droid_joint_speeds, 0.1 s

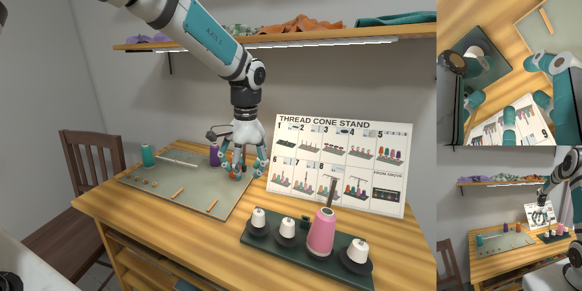R joints 19 24 97 0 59 -19, 574 -181 189, -1 0 -100, 100 0 -1, 67, tips 0 -42 147, 39 -13 147, 24 34 147, -24 33 147, -39 -13 147. Torso joints 643. Base. Camera 106 -348 490, 80 42 -42, 45 -89 -3

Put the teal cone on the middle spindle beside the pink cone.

[-0.46, -0.02, 0.07, 0.00, -0.05, 0.46, 0.58, 0.000, 0.000, 0.000, 0.000, 0.000, 0.000, 0.000, 0.000, 0.000, 0.000, 0.000, 0.000, 0.000, 0.000, 0.000, 0.000, 0.000, 0.000, 0.00]
